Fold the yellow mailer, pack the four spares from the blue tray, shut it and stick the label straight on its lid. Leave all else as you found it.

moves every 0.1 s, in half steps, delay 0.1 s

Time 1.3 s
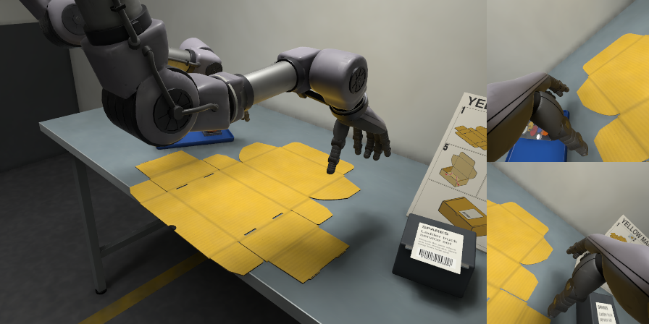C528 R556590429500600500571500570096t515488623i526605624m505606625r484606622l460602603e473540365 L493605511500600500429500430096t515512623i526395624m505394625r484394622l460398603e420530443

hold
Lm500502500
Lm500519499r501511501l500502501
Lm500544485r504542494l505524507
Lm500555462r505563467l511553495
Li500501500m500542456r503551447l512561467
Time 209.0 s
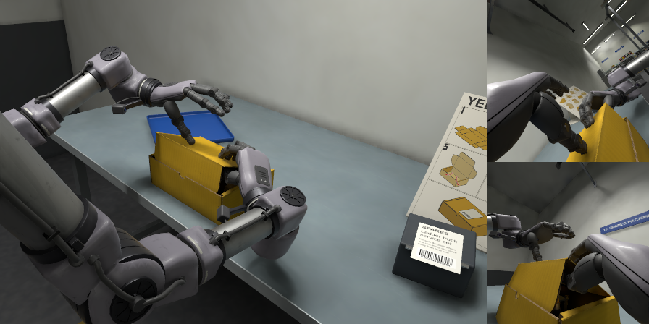C528 R492599438445531578522415549006t515536624i521557624m505558624r488560621l470558609e466580332 L481582448569567472438574526096t515509623i526396625m505394626r484393622l461399604e380581412

R500504498498500502500t501500499i500502500m500502500r500502500l500501500 L496504500t501505499
R502508496496500502500l500501500
R508510490496502502500t501497499i500505500m500505500r500505500l499503500 Lt501507498
R516504484498502502500t500492500i501508501m500508501r499506500l499504500 Lt500506498
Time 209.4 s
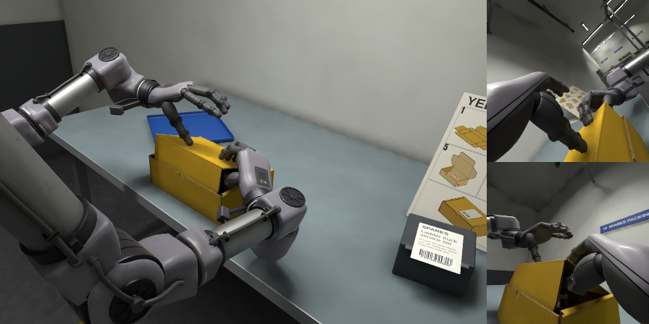C528 R492600438445532577522416550011t515534624i522559624m505561624r488562622l469561609e466580331 L480583448569567472438574526096t515510624i526396625m505394626r484393622l461399604e379581412

R524498476t500492500i501508501m500508501r499507500l499506500
R534492468t500493500m500504501r500503500l499507500 Lt500505498
R544490460i500501500m500500501r500499500l499505500 Lt501505498
R552488452t500499500m500498500r500498500l500501500
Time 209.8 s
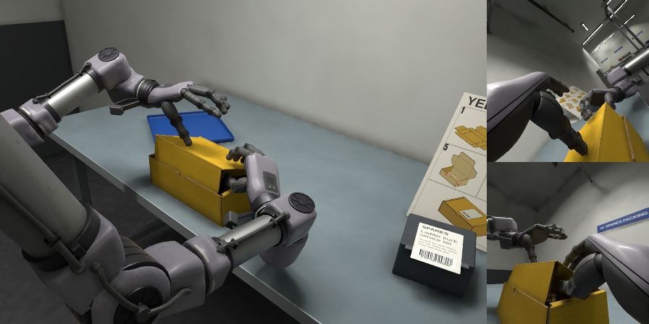C528 R498599432446532578523417551029t515524624i522567625m505569625r487569622l467568609e471580326 L480583448569567472438574526096t515512623i526396625m505394626r484393622l460399604e379581412

R552490450t500502500 Lt501505498
R546492456t500503501m500499500 L498508498
R534494468 L496514496
R516496484 L494518496
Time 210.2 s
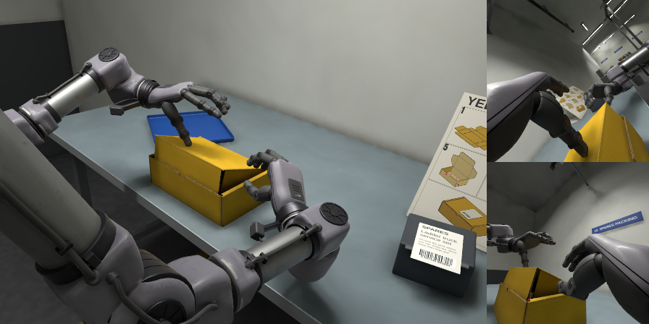C528 R509597422446532578524417551026t515526624i522567625m505567625r487567622l468568609e478578320 L480584448569567472438574526096t515513622i526396625m505394626r484393622l461399604e379581411

R504498496t500501500 L494522494t501503499
L492528494
L494532494
L494530494t501502500
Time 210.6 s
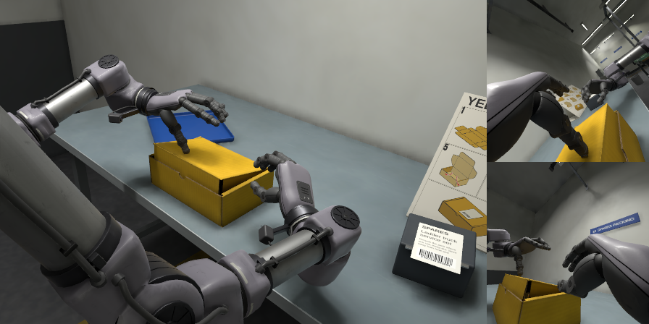C528 R510597421446532578523417550025t515527625i522567625m505567625r487567622l468568609e478577320 L479589447569567472438574526096t515514622i526396625m505394626r484393622l460399604e377582410

L496526496
L498522498t501500500
L500520498
L500518498t500499500
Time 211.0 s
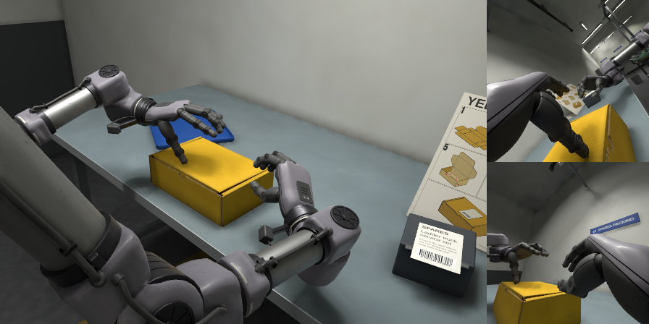C528 R510597421446532578524417550025t515527625i522567625m505567625r487567622l468568609e478577320 L478594446569567472438574526096t515514622i526396625m505394626r484393622l460399604e377582410

L500514498
L500512498t500499500
hold
L502510496
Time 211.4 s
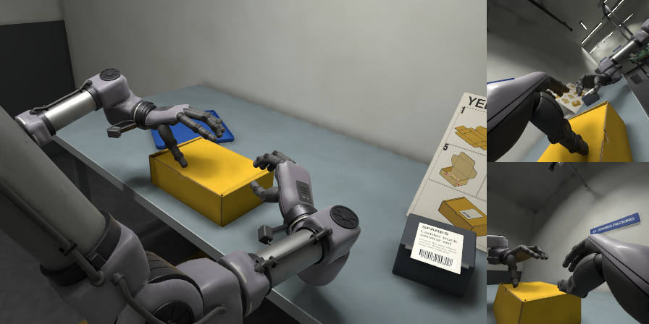C528 R510597421446532578524417550025t515527625i522567625m505567625r487567622l468568609e478577320 L478596446568568472438574526096t516511623i526396625m505394626r484393622l460399604e376582409

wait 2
Lt499503499
hold
Lt498502499
R502500496
Lt498501500
Lt499500500
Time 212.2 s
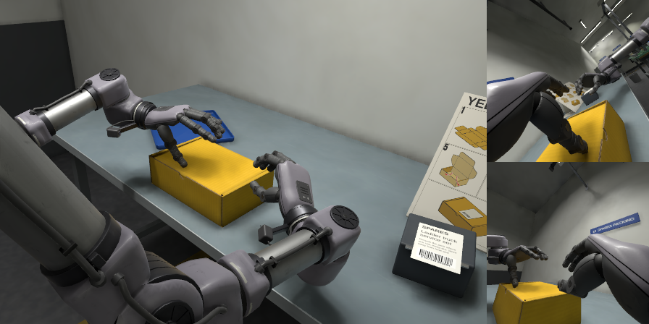C528 R510597421446532578524417550025t515527625i522567625m505567625r487567622l468568609e478577320 L477596446568568472437573526096t516510623i526396625m505394626r484393622l460399604e376582409

Lt499499500
hold
Lt499500500
Lt500499500
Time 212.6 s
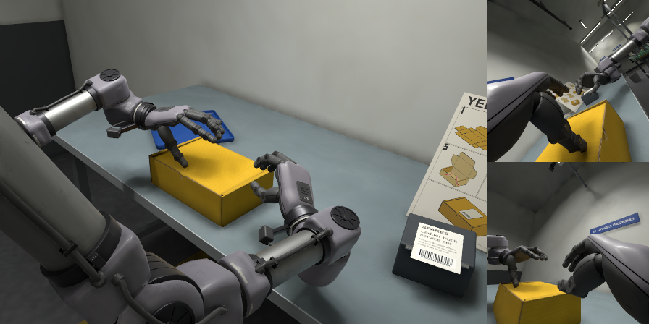C528 R510597421446532578524417550025t515527625i522567625m505567625r487567622l468568609e479577320 L478596446568568472437573526096t515508623i526396625m505394626r484393622l460399604e376582409

hold
hold
Lt501501500
hold
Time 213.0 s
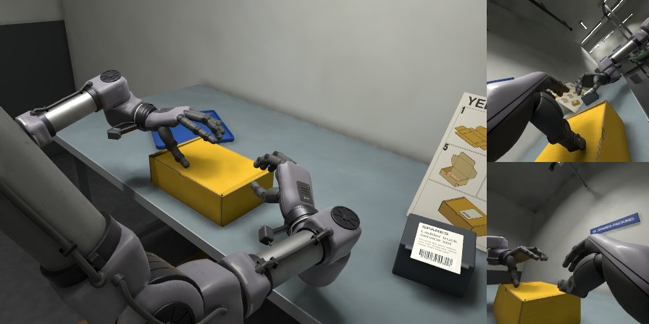C528 R510597421446532578524417550025t515527625i522567625m505567625r487567622l468568609e478577319 L478597446568567472438574526096t515506624i526396625m505394626r484393622l460399604e376582409

hold
Lt501501500
hold
Lt502501500
hold
hold
Lt502502500
hold
hold
hold
Lt501503499
hold
hold
Lt501502500
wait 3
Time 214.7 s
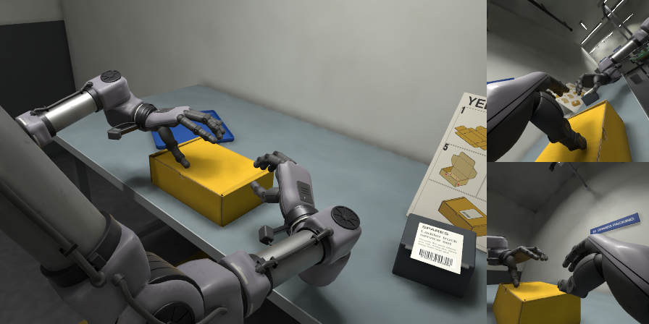C528 R510597421446532578524417550025t515527625i522567625m505567625r487567622l468568609e478577320 L478597446569567472438574526095t516505624i526396625m505394626r484393622l460399604e376582409

Lt501503499
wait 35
Lt502503500
hold
hold
Lt502502499
Lt501503499
hold
hold
hold
hold
hold
hold
hold
hold
hold
hold
hold
Lt500503499
hold
hold
hold
hold
hold
R500490500 L500472498t499492502i500503500m500503499r500503500l501503502
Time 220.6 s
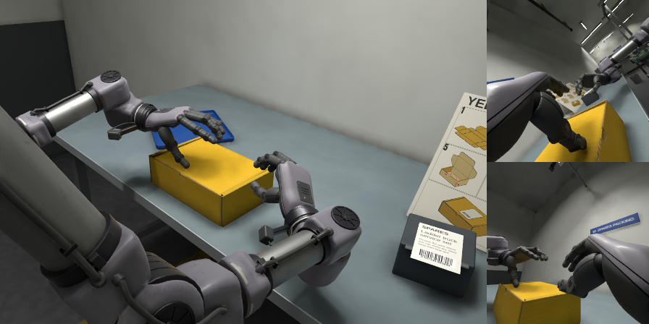C528 R510597421446532578524417550025t515527625i522567625m505567625r487567622l468568609e478577320 L478597446569567472438574526095t516506623i526396625m505394626r484393622l460399604e376582409

R500484496t500499500i500501501m500501500r500501500l500501500 L500448500t499489501i499506500m500507499r501507500l501506503
R512490476498502498500 L502458512500500500500t499486501i499509500m500509500r501510500l502508504
R526504450498506498500i500501500 L502482524t500489500i499508499m500510500r501510500l502508504
R542514416498508496500 L502492538502500502500t500491500i499508500m500511501r501510500l502509503
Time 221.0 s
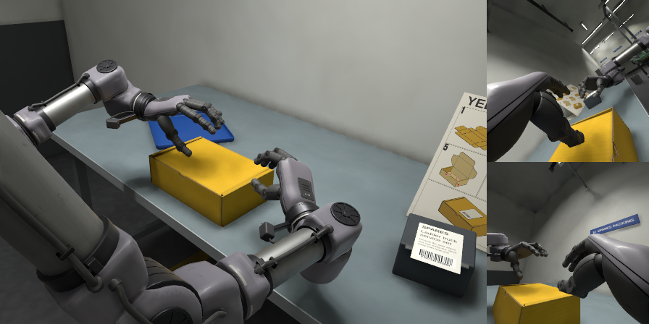C528 R512595418447533578523417551026t515526625i522568626m505568625r487568622l467569609e479578314 L478589448568567472438574526075t515494625i525405626m505402625r485402622l462406607e377582412

R552516394498510494500 L500492548502498502500t500492500i499508500m500511500r501510500l502509502
R556518388498512492500 L502492554502498502500t500493500i499510500m500511500r501511500l502509501
R556518386498514492500 L502492554502498502500t500494500i499510500m500511500r501511500l502509500
R556518388498512492500 L502492554502498504500t500499500i499510500m500511500r501511500l501503500
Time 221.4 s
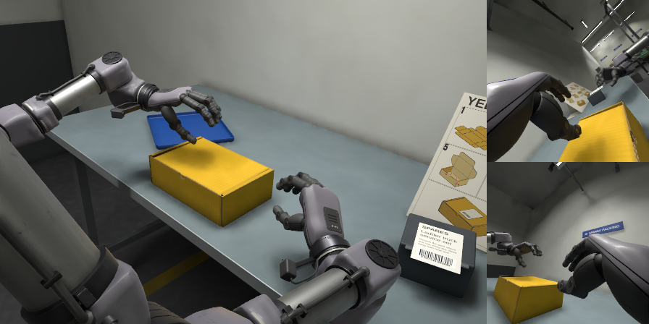C528 R523598395455537582523417550027t515526625i522568625m505568625r487568622l467569609e485573295 L478588458568569473437573526053t515484625i524416626m505415625r486415622l465418610e378578421

R556520386498512494500 L500494554504496504500t500499500i500505500m500505500r500505500l501503500
R556518388498512494500 L502492552t500502500i500501500m500501500r500504500l501503500
R554518390498512494500 L500492552502498502500t500492499i500504499m500502499
R546514410498510494500 L502494544502498504500t499500500i500502500m500502500l500499500
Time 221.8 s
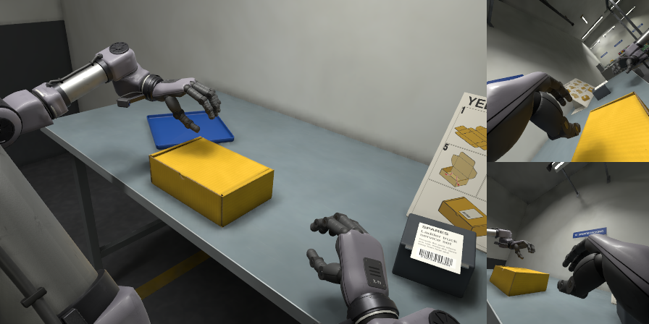C528 R537603368466541585524416550027t515526625i522568625m505568625r487568622l467569609e490565283 L478586471567571476435571526044t515483624i523423626m505423625r487424622l466423610e380573430

R532512434500506496500 L502496532t500496500i500503500m500502500l500501500
R516506468500502498500 L500500516t500502500i500499500
L498500506
Li500499500
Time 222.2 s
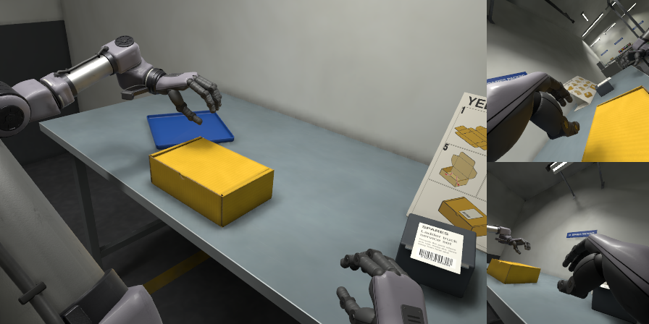C528 R542604359470542586524416549027t515526625i522568625m505568625r487568622l467569609e492562281 L479586475566572476433570526040t515480624i523425625m505424625r487424622l466424610e381571433

hold
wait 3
R498502502
hold
hold
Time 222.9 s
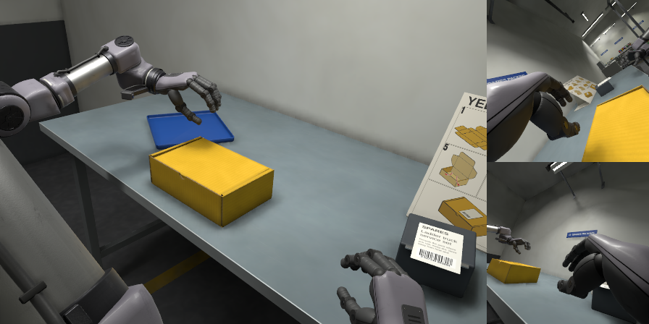C528 R542604359470542586524416549027t515526625i522568625m505568625r487568622l467569609e492563281 L479586475566572477433570526042t515482624i523424625m505424625r487424622l466424610e381571433

hold
B501500500
B507496498
B519489495
B533482491
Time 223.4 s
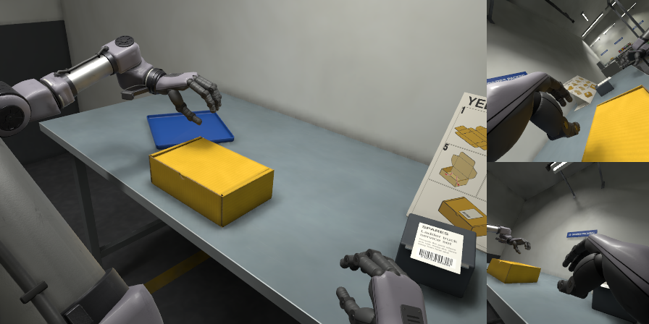C528 R543605359470542586524416549027t515526625i522568625m505568625r487568622l467569609e495563281 L480586476565572476433570527042t515482624i523424625m505424625r487424622l466424610e385571434

B544476489
B549473488
B549473488
B545476488
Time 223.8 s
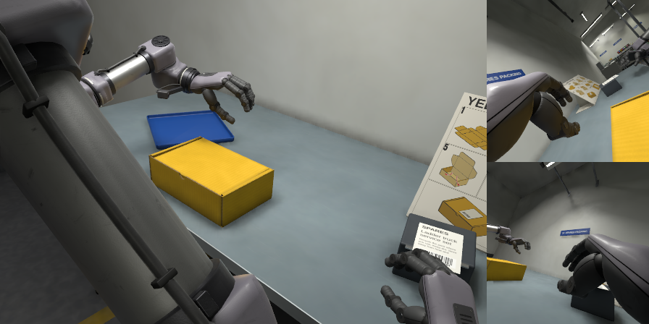C528 R565604361473542587525416548027t515526625i522568625m505568625r487568622l467569609e515563285 L506585479565572474434570529042t515482624i523424625m505424625r487424622l466424610e410571441

B537480490
B524487494
B511494497
hold
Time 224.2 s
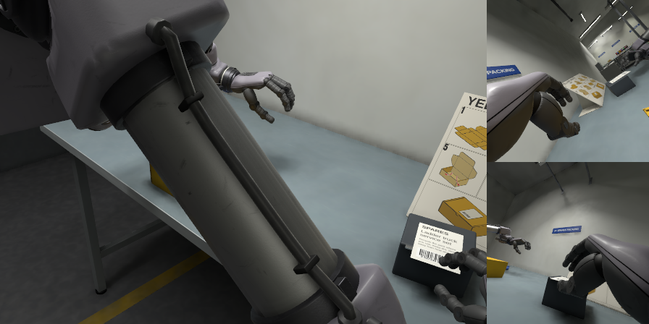C528 R582604362475542587526416548027t515526625i522568625m505568625r487568622l467569609e527563286 L526585481564571473435570530042t515482624i523424625m505424625r487424622l466424610e425571445

hold
hold
hold
hold
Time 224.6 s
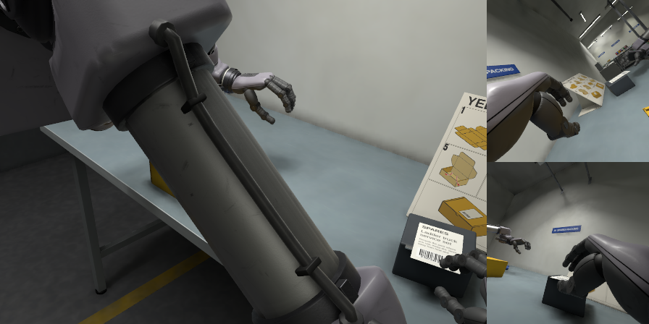C528 R580604361475542587527416548027t515526625i522568625m505568625r487568622l467569609e526563286 L524586481564572473435570530042t515482624i523424625m505424625r487424622l466424610e425571445

R500500500
hold
hold
R502514534504500498500
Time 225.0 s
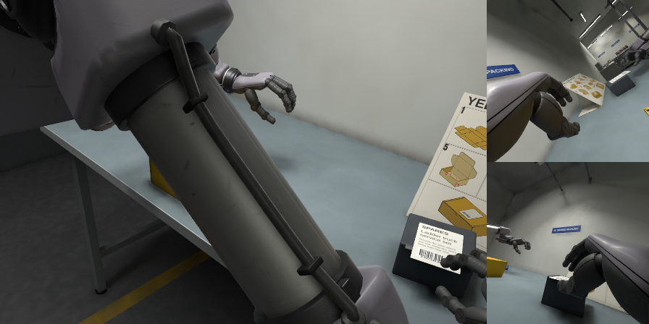C528 R580604361475542587527416548027t515526625i522568625m505568625r487568622l467569609e526563286 L525586481564572473435570530042t515482624i523424625m505424625r487424622l466424610e425571445

R506528566506500496500t500501500i500499500m500499500r500499500l500499500
R508522572506500496500
R510508552504500498500t500502500m500498500
R508502528t500505500i500496500m500495500r500496500l501496500
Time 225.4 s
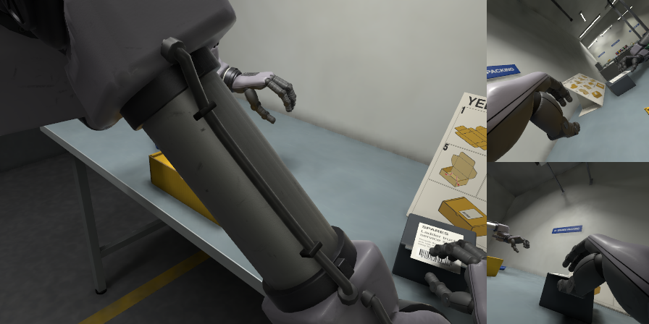C528 R582608374476538589525414544025t515527625i522567625m505567625r487567622l467568609e529566301 L525585481564572473435570530042t515482624i523424625m505424625r487424622l466424610e425571445

R506502516t500505500m500495500r500495500l501495500
R502502508500500498500i500496500
Rt500503499i500499500
R500500500t500507498i500497499m500498499
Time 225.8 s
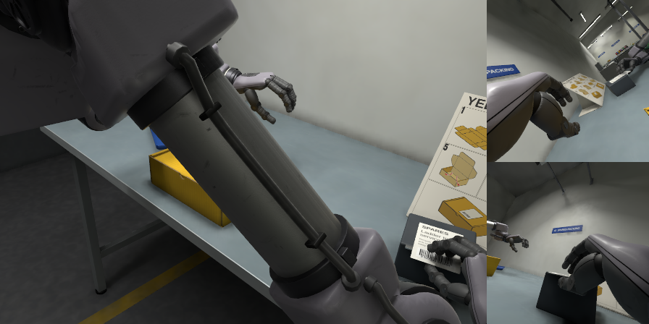C528 R583609377476538589524413544015t515532624i522563625m505562625r488562622l469563609e530566303 L525586481564572473435570530042t515482624i523424625m505424625r487424622l466424610e425571445

Rt500502500i500498500m500498500r500498500l500498500
Rt500502500i500497500m500495500r500495500l501496500
Rt500501501i500498501l501496500
Rt500503500i500496500m500495500r500495500l501496500
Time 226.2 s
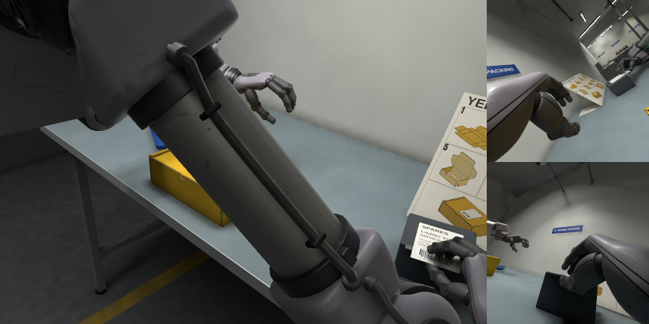C528 R583608377476538589524413544009t515535624i522560625m505558625r488559622l469560609e530566303 L525586481564572473435570530042t515482624i523424625m505424625r487424622l466424610e425571445

Rt500503500i500496500m500495500r500501500l501495500
Rt500499500i500495500m500495500l500501500
Ri500496500m500500499l500501500
Ri500495500
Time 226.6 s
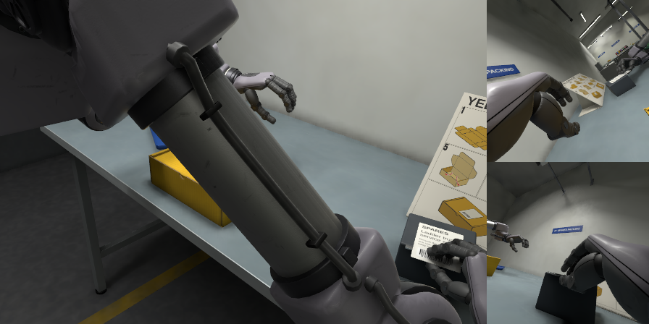C528 R583608377476538589524413544005t515535625i521555625m505555626r488560622l469559609e530566303 L525586481564572473435570530042t515482624i523424625m505424625r487424622l466424610e425571445

Rt500503499i500499499m500498499r500499500l500499500
Rt501508498i500498499m500495499
R500500500t501511497i500497498r500498499
Rt501511497m500494498r500497499l500498500
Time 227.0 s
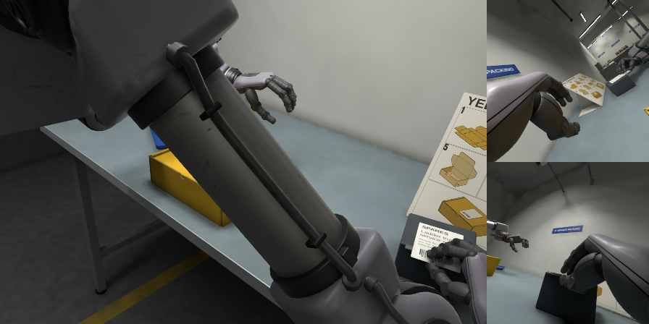C528 R583608376476538589524413544001t516538624i521552624m505556626r488560622l469559610e530566303 L525586481564572473435570530042t515482624i523424625m505424625r487424622l466424610e425571445

R500500500t500510497i500496499m500493497
R500492500t500510496i500496498m500492496l500497499
R502480502m500492496l500497499
R504458504t501510497i500495498m500492497l500499500
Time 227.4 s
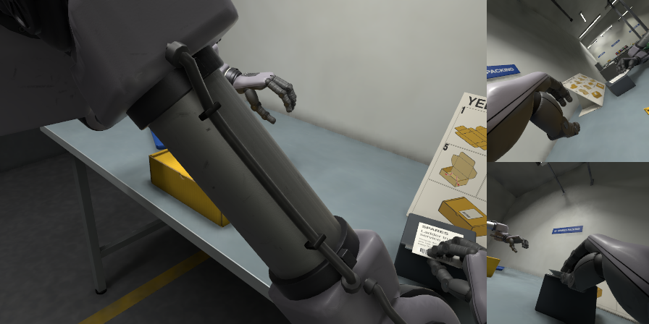C528 R583606377476538589524413544000t515541623i521552624m505553625r488557621l470557609e530566301 L525586481564572473435570530042t515482624i523424625m505424625r487424622l466424610e425571445

R506436506t501509497m500495498
R506420508t501507497
R506410508t501506498m500497498l500499500
R500414502t500504499i500496499m500497499
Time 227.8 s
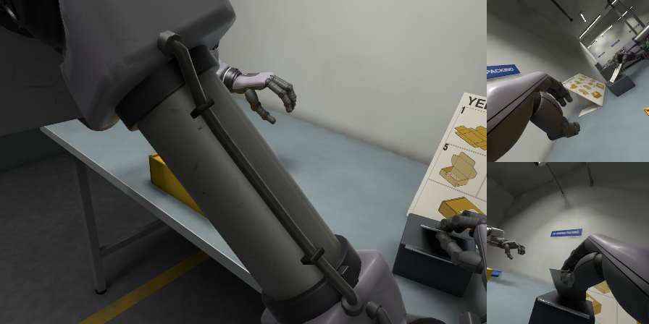C528 R584590379476539589524413544000t515540623i521552624m505552625r488557621l470557609e528563291 L525586481564572472435570530042t515482624i523424625m505424625r487424622l466424610e425571445

R496428496t500505499
R496460494t501507498i500495498l500499500
R498488498t500505498i500496498
hold
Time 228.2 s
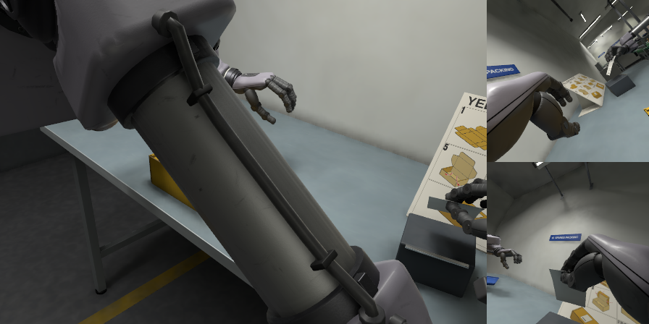C528 R584581378476539589524413544000t515540623i521552624m505552625r488557621l470555609e528560284 L525586481564572472435570530042t515482624i523424625m505424625r487424622l466424610e425571445

Rt500506498m500496498
R498498502l500499500
R490488520502500500500
R476478542504502498500
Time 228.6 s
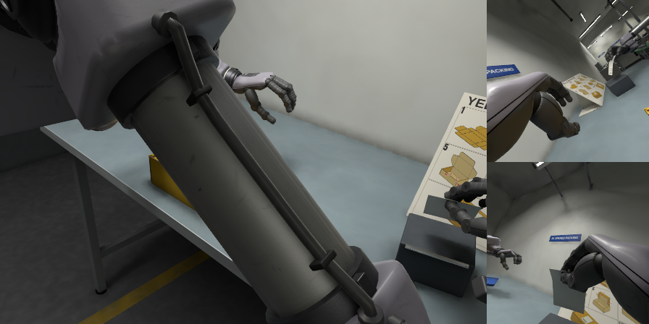C528 R583579380476538589524413543000t515540623i521552624m505551625r488557621l470555609e528560284 L525586481564572472435570530042t515482624i523424625m505424625r487424622l466424610e425571445

R460470568506504498500
R446466586506504496500
R440466598508504496500
R438472602508506494500t501508498i500494498l500499500
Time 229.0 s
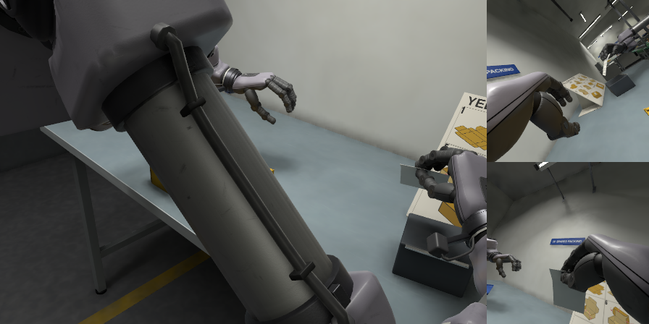C528 R572573397479534592523411539000t515540623i521552624m505551625r488557621l470554609e522567289 L525586481564572473435570530042t515482624i523424625m505424625r487424622l466424610e425571445

R438482604508506494500t501509497i499493498m500496498
R438492604508506496500t501510497 L500500500
R438502606508506496500m500495497l500499500
R438510602508504494500i499493497
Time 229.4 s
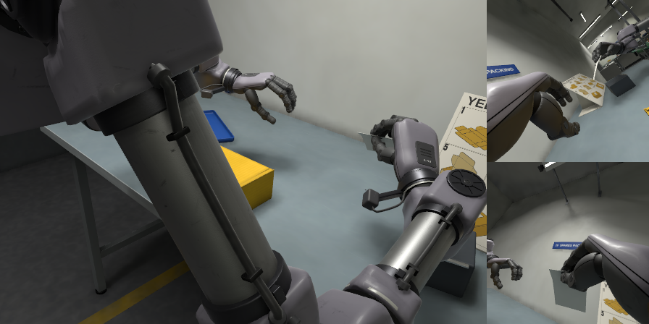C528 R559570420485529594521408532000t515540624i521551625m505551625r488557621l471553609e509579308 L525586481564572473435570530042t515482624i523424625m505424625r487424622l466424610e425571445

R440522600506504494500
R440534598506504496500
R440544596506504496500
R446548590506504496500 L500500500
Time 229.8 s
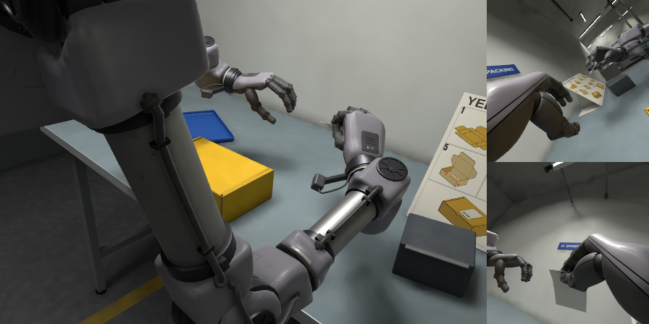C528 R546577442489525596519405526000t515540624i521551625m505551625r488557621l471553609e495584330 L525586481564572473435570530042t515482624i523424625m505424625r487424622l466424610e425571445

R458542572504504496500
R470532552504504496500
R484520526
Rt500506498i500495498m500496499l500499500
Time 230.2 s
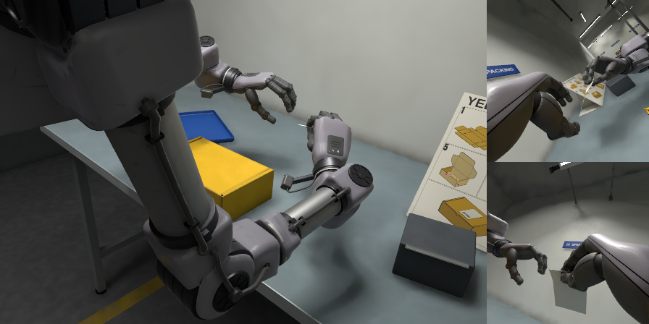C528 R539584454492522597517404523000t515540624i521551625m505551625r488557621l471553609e491583341 L525586481564572473435570530042t515482624i523424625m505424625r487424622l466424610e425571445

hold
hold
Rl500499500
hold
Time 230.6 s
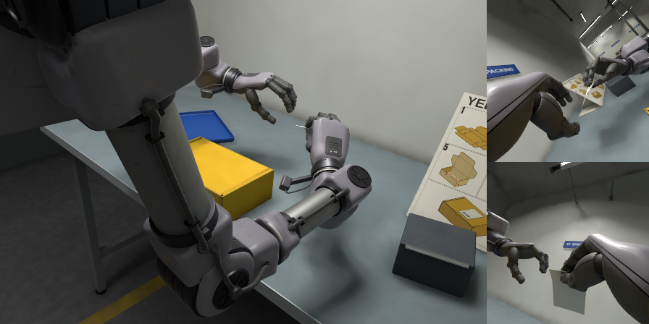C528 R540584454492522597517404523000t515540624i521551625m505551625r488557621l471552609e491583341 L525586481564572473435570530042t515482624i523424625m505424625r487424622l466424610e425571445

B498502499
B492508497
B484517495
B476526492
B469534489
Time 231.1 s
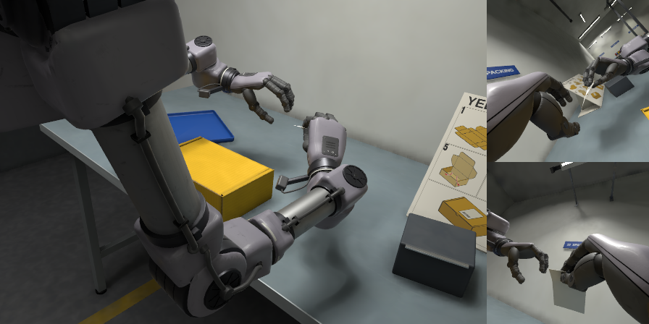C528 R535584453493522597517404523000t515540624i521551625m505551625r488557621l471551609e483583341 L520585480564572472436570531042t515482624i523424625m505424625r487424622l466424610e418571446

B463540487
B460545486
B457547485
B456549485
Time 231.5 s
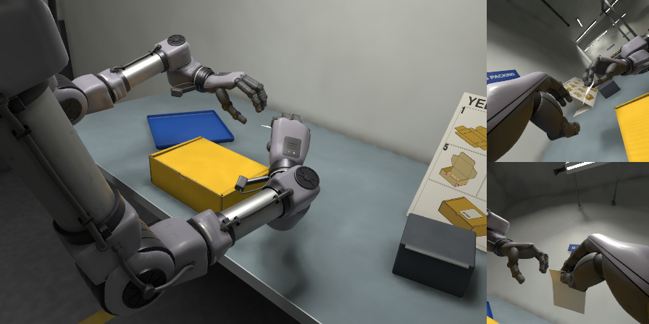C528 R514584451496522597518404522000t515540624i521551625m505551625r488557621l471551609e457583341 L501586479563572469437570534042t515482624i523424625m505424625r487424622l466424610e396571449

B457547485
B459545486
B463540487
B469534489
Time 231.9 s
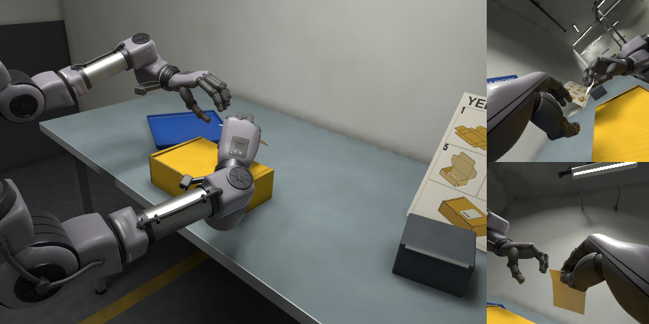C528 R491584450501522598519404521000t515540624i521551625m505551625r488557621l471551609e430583342 L479586478561572467438570536042t515482624i523424625m505424625r487424622l466424610e374571453

B475527491
B482519494
B490510497
hold
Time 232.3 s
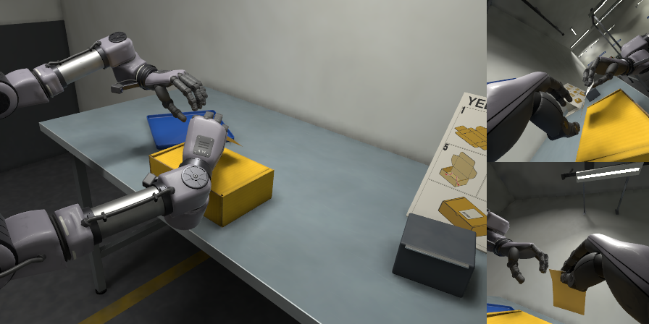C528 R478584450503522598520404521000t515540624i521551625m505551625r488557621l471551609e417583343 L467586478560572465439570538042t515482624i523424625m505424625r487424622l466424610e364571455

hold
hold
hold
hold
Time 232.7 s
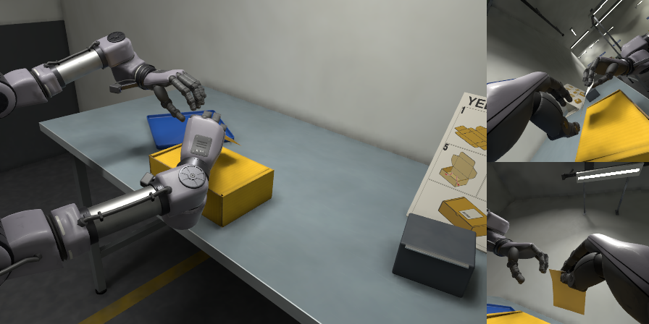C528 R479584450503522598519404521000t515540624i521551625m505551625r488557621l471551609e418583343 L468586478561572465439570538042t515482624i523424625m505424625r487424622l466424610e364571454

hold
Ri500494498m500496497l500499500
hold
hold
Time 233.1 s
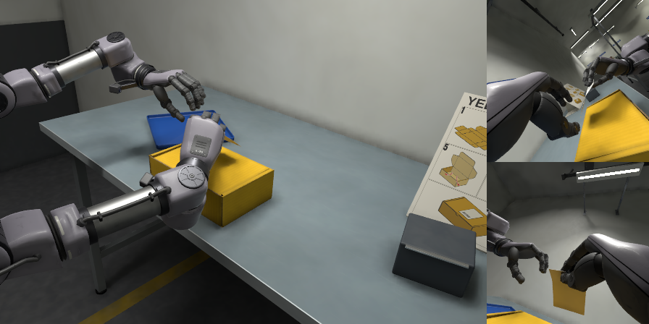C528 R479584450503522598519404521000t515539624i521551625m505551625r488557621l471551609e418583343 L467586478561572465439570538042t515482624i523424625m505424625r487424622l466424610e364571454

R496528502504496500500 L504502494500498500500
R492554502508494500500 L512504488
R494556498508498498500 L524508484500498500500
R496546494 L536508484
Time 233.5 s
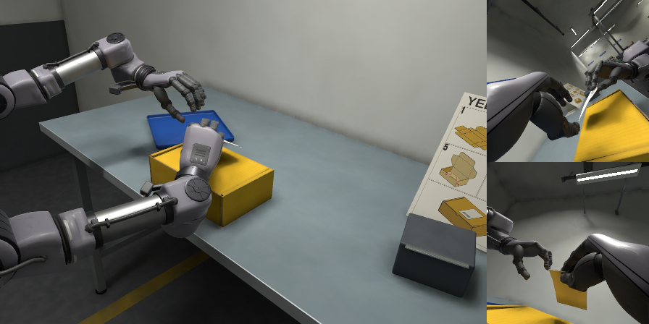C528 R477591450501518598519403518000t515539624i521551625m505551625r488557621l471550609e422581345 L469586477561572466439570537042t515482624i523424625m505424625r487424622l466424610e366571452

R496534494496500506500 L548512480
R496522494486498514500 L554516474
R492520494478498518500 L554520468
R492520492474500522500 L554526462
